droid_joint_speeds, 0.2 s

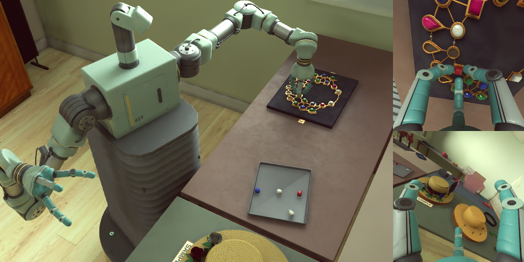R joints -6 38 74 143 -106 95 -126, 314 -383 293, 90 43 -7, 43 -90 5, 142, tips 0 -82 147, 71 41 147, -71 41 147. L joints 81 108 -91 98 -118 96 24, 223 653 40, 0 0 -100, 45 89 0, 22, tips 0 19 146, 16 -9 146, -17 -9 146. Torso joints 246. Base. Camera 1154 -557 1222, -60 43 -68, 62 78 -6

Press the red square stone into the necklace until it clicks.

[0.00, 0.00, 0.00, 0.00, 0.00, 0.00, 0.00, 0.00, 0.000, 0.000, 0.000, 0.000, 0.000, 0.000, 0.000, 0.000, 0.000, -0.04, 0.01, 0.13, 0.02, -0.03, 0.12, -0.05, 0.83, 0.000, 0.006, 0.000, 0.000, 0.000, 0.000, 0.000, 0.000, 0.000, 0.000, 0.000, 0.000, 0.00]
